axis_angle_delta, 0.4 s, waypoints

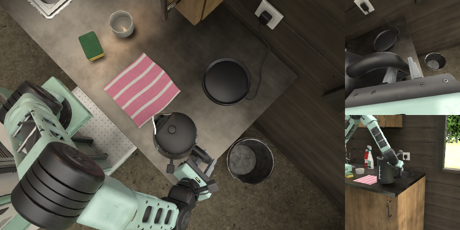R 475 -557 1056, 78 8 -62, -1 -99 -15, 29. Camera 415 -462 1878, 9 9 -99, 71 -70 0

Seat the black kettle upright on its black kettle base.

position: 0.0 -0.1 1.2; rotation: 1.00 -0.01 -0.01 1.7; gripper: 0.0
